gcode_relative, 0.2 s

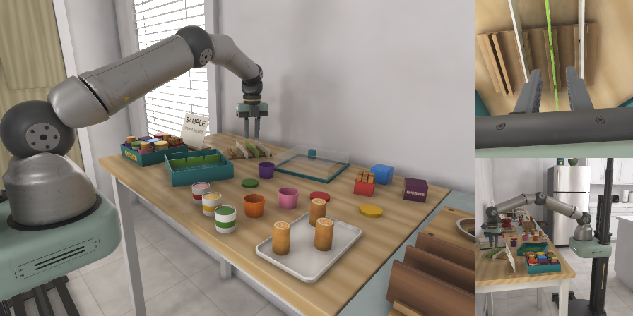R 720 125 75, 0 0 -100, 88 -48 0, 28. Base. Camera -38 -638 339, 63 71 -31, 74 -67 -1

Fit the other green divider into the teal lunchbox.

G91 G1 X-1.5 Y-2.9 Z-20.4
